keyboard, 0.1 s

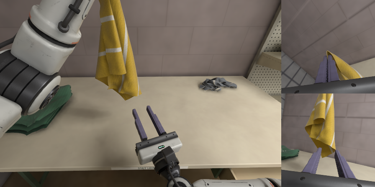R 5 334 377, -34 -19 92, 94 0 34, 44. L -96 -76 464, -39 16 91, 84 47 28, 2. Base. Head 0 34. Camera 1346, 0 56 83, 100 0 0

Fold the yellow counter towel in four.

R> a12 r4 w4 e2 x4 L> z2
